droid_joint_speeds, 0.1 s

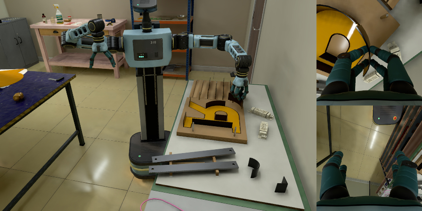R joints 129 73 -95 124 -61 110 146, 337 -270 326, 0 0 -100, 0 100 0, 112, tips 19 -66 131, 19 66 131, -19 66 131, -19 -66 131. L joints 96 78 -100 81 -88 86 111, 459 515 129, -1 0 -100, -32 95 0, 0, tips 18 7 130, 19 -7 130, -19 -6 131, -19 8 131. Torso joints 698. Base. Camera 1653 -3 794, -86 3 -50, 6 100 -3

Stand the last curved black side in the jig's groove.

[0.00, 0.01, 0.00, 0.00, 0.00, 0.00, -0.01, 0.00, 0.000, 0.000, 0.000, 0.000, 0.000, 0.000, 0.000, 0.000, 0.000, 0.000, 0.000, 0.000, -0.15, -0.04, -0.03, -0.06, 0.01, -0.18, -0.02, 1.00, 0.000, 0.000, 0.000, 0.000, 0.000, 0.000, 0.000, 0.000, 0.000, 0.000, 0.000, 0.000, 0.000, 0.000, 0.000, 0.00]
